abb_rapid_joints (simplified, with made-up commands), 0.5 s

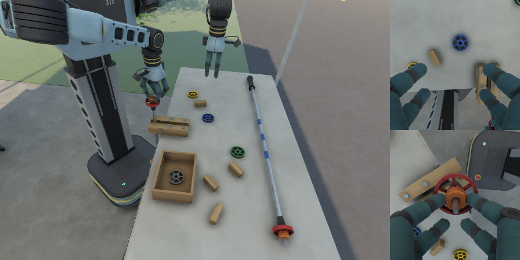R joints 104 8 -110 110 -82 69 92, 330 39 927, 0 0 -100, -99 -11 0, 23, tips 19 -18 132, 19 21 132, -19 15 131, -19 -15 131. L joints 122 58 -121 112 -76 81 -10, 443 250 1009, 0 0 -100, 52 -85 0, 67, tips 19 41 131, 19 -42 131, -19 -41 131, -19 41 131. Torso joints 707. Base. Camera 881 -394 1399, -45 57 -69, 75 66 6
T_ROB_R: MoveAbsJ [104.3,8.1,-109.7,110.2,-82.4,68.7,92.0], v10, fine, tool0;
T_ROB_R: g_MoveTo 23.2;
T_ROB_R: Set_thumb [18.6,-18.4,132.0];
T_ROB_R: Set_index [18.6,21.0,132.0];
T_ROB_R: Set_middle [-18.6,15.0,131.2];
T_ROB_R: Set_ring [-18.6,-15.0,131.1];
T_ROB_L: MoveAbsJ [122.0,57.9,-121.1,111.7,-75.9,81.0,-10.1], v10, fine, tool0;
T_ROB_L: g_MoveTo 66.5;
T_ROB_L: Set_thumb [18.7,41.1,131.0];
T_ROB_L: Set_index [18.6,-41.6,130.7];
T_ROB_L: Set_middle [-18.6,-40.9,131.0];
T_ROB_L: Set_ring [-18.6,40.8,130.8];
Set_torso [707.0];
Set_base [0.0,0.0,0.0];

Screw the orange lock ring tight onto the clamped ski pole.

T_ROB_R: MoveAbsJ [104.8,8.0,-110.2,109.4,-81.7,68.4,106.6], v10, fine, tool0;
T_ROB_R: g_MoveTo 4.6;
T_ROB_R: Set_thumb [18.5,13.1,114.5];
T_ROB_R: Set_index [18.6,-22.6,104.4];
T_ROB_R: Set_middle [-18.6,-22.2,107.8];
T_ROB_R: Set_ring [-18.6,22.2,107.6];
T_ROB_L: MoveAbsJ [122.1,58.0,-121.1,111.9,-75.9,81.1,-10.0], v10, fine, tool0;
T_ROB_L: g_MoveTo 66.8;
T_ROB_L: Set_thumb [18.7,40.9,131.3];
T_ROB_L: Set_index [18.6,-42.1,130.7];
T_ROB_L: Set_middle [-18.6,-41.0,131.0];
T_ROB_L: Set_ring [-18.6,41.4,130.6];
